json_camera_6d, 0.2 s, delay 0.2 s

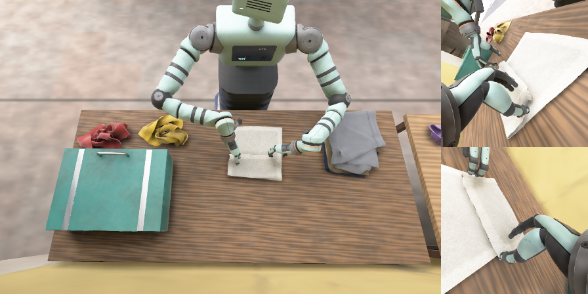R 67 34 1130, 1 33 94, 39 87 -31, 45, tips 13 11 105, 18 54 105, 4 84 105. L 273 36 1127, 1 42 91, 99 10 -5, 45, tips 13 -11 105, 18 -67 105, 3 -68 105. Base. Camera 1135, -1 -33 -94
{"right": {"position": [0.067, 0.034, 1.130], "rotation": [0.921, -0.370, 0.119, 0.389, 0.867, -0.312], "gripper": 0.045, "thumb": [0.013, 0.011, 0.105], "index": [0.018, 0.054, 0.105], "middle": [0.004, 0.084, 0.105]}, "left": {"position": [0.273, 0.036, 1.127], "rotation": [0.109, -0.902, 0.419, 0.994, 0.096, -0.051], "gripper": 0.045, "thumb": [0.013, -0.011, 0.105], "index": [0.018, -0.067, 0.105], "middle": [0.003, -0.068, 0.105]}, "base": [0.000, 0.000, 0.000]}

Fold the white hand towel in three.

{"right": {"position": [0.071, 0.019, 1.127], "rotation": [0.871, -0.455, 0.184, 0.491, 0.810, -0.321], "gripper": 0.038, "thumb": [0.013, 0.016, 0.105], "index": [0.018, 0.062, 0.105], "middle": [0.004, 0.070, 0.105]}, "left": {"position": [0.274, 0.020, 1.127], "rotation": [0.102, -0.889, 0.447, 0.995, 0.086, -0.057], "gripper": 0.034, "thumb": [0.013, -0.016, 0.105], "index": [0.018, -0.062, 0.106], "middle": [0.003, -0.063, 0.105]}, "base": [0.000, 0.000, 0.000]}
